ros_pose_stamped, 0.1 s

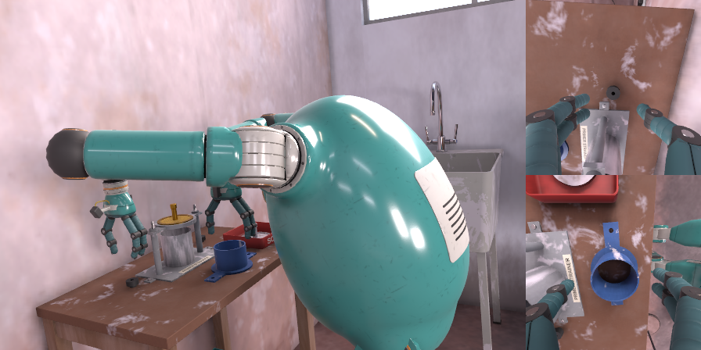R 350 -34 98, -1 1 -100, -100 -1 1, 110, tips 0 -64 145, 12 63 147, -12 63 147. L 524 175 101, -1 1 -100, 100 2 -1, 65, tips 0 42 145, 12 -41 146, -12 -41 147. Base. Camera -396 939 454, 53 -83 -17, -85 -52 -10
right_pose: {position: {x: 0.3500, y: -0.0342, z: 0.0981}, orientation: {x: -0.709, y: 0.705, z: 0.005, w: 0.002}}
right_gripper: {position: 0.1099}
right_thumb: {thumb_x: 0.0000, thumb_y: -0.0643, thumb_z: 0.1453}
right_index: {index_x: 0.0115, index_y: 0.0627, index_z: 0.1465}
right_middle: {middle_x: -0.0115, middle_y: 0.0626, middle_z: 0.1465}
left_pose: {position: {x: 0.5241, y: 0.1747, z: 0.1006}, orientation: {x: -0.700, y: -0.714, z: 0.000, w: 0.004}}
left_gripper: {position: 0.0653}
left_thumb: {thumb_x: 0.0000, thumb_y: 0.0417, thumb_z: 0.1454}
left_index: {index_x: 0.0115, index_y: -0.0406, index_z: 0.1464}
left_middle: {middle_x: -0.0115, middle_y: -0.0407, middle_z: 0.1466}
base: {forward: 0.0000, left: 0.0000, turn_left: 0.000}

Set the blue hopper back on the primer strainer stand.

right_pose: {position: {x: 0.3470, y: -0.0231, z: 0.0921}, orientation: {x: -0.709, y: 0.705, z: 0.007, w: 0.004}}
right_gripper: {position: 0.1097}
right_thumb: {thumb_x: 0.0000, thumb_y: -0.0640, thumb_z: 0.1451}
right_index: {index_x: 0.0115, index_y: 0.0628, index_z: 0.1470}
right_middle: {middle_x: -0.0115, middle_y: 0.0632, middle_z: 0.1472}
left_pose: {position: {x: 0.5242, y: 0.1737, z: 0.0676}, orientation: {x: -0.700, y: -0.714, z: -0.001, w: 0.003}}
left_gripper: {position: 0.0655}
left_thumb: {thumb_x: 0.0000, thumb_y: 0.0418, thumb_z: 0.1454}
left_index: {index_x: 0.0115, index_y: -0.0400, index_z: 0.1464}
left_middle: {middle_x: -0.0115, middle_y: -0.0405, middle_z: 0.1465}
